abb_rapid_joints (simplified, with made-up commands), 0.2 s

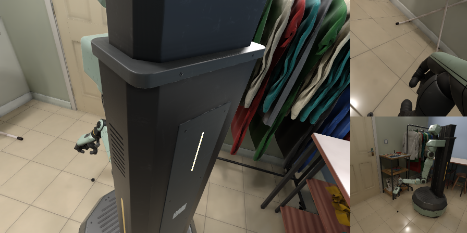R joints 10 3 91 31 -74 -59, 551 28 278, 0 0 -100, 70 71 0, 17, tips 22 31 129, 23 82 131, 8 52 89, -13 48 80. Torso joints 205. Base. Camera -309 212 1209, 55 -58 -60, -65 -75 13
MoveAbsJ [10.5,3.4,91.4,31.4,-74.4,-59.0], v10, fine, tool0;
g_MoveTo 17.0;
Set_thumb [22.1,30.8,128.6];
Set_index [22.7,81.7,130.7];
Set_middle [8.2,52.0,89.4];
Set_ring [-13.5,48.3,79.9];
Set_torso [205.3];
Set_base [0.0,0.0,0.0];

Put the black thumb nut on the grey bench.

MoveAbsJ [10.5,3.4,92.1,31.3,-75.0,-58.7], v150, fine, tool0;
Set_thumb [22.4,30.9,129.3];
Set_index [23.0,81.6,130.6];
Set_middle [8.2,52.1,89.6];
Set_ring [-13.5,48.3,80.0];
Set_torso [180.4];
Set_base [-0.1,0.0,0.0];
